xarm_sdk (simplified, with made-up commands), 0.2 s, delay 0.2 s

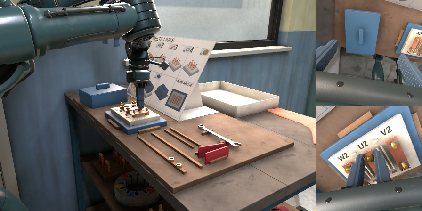R 495 72 76, 0 0 -100, -33 -95 0, 19. L 498 321 266, 0 0 -100, 0 -100 0, 110. Base. Camera 79 -711 355, 50 81 -31, 85 -53 0
right.set_servo_cartesian([495.3, 71.8, 76.2, -180.0, 0.1, -19.0])
right.set_gripper_position(148)
left.set_servo_cartesian([498.4, 320.6, 265.6, 180.0, 0.0, 0.0])
left.set_gripper_position(850)
base.move(0.0, 0.0, 0.0)

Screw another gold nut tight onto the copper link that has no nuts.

right.set_servo_cartesian([489.9, 53.0, 101.4, -180.1, 0.1, -13.0])
right.set_gripper_position(178)
base.move(-0.1, -0.2, 0.0)
